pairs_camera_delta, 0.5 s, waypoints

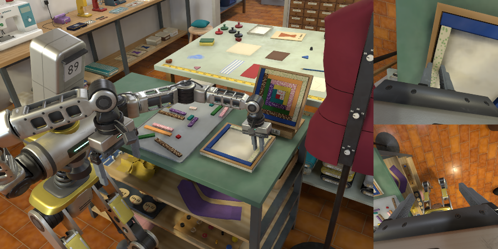R -171 108 862, 8 82 56, -56 50 -66, 110. L 302 98 1403, 18 85 49, -81 -16 57, 18. Base. Camera 927, -8 -82 -56

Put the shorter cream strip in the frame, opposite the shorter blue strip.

R: position x=+0 y=+0 z=+0 | L: position x=+0 y=+0 z=+1 grip=+11 | base forward=+0 left=+0 turn_left=+0.0
